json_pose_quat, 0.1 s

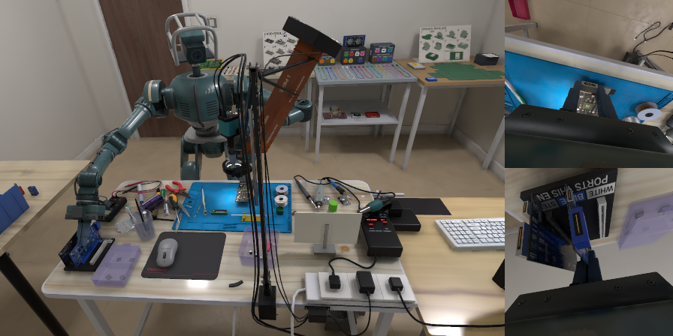R 761 -330 75, 70 -6 -71, 9 100 0, 2. L 394 201 44, 21 -2 -98, 10 100 0, 29. Base. Camera 1446 264 771, -84 -2 -54, 2 100 -6
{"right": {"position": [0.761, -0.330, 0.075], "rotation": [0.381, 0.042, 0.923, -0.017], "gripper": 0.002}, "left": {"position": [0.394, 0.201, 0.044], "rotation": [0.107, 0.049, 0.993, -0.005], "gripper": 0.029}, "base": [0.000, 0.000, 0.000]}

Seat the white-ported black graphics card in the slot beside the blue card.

{"right": {"position": [0.757, -0.331, 0.045], "rotation": [0.354, 0.044, 0.934, -0.016], "gripper": 0.000}, "left": {"position": [0.396, 0.200, 0.043], "rotation": [0.105, 0.049, 0.993, -0.004], "gripper": 0.000}}
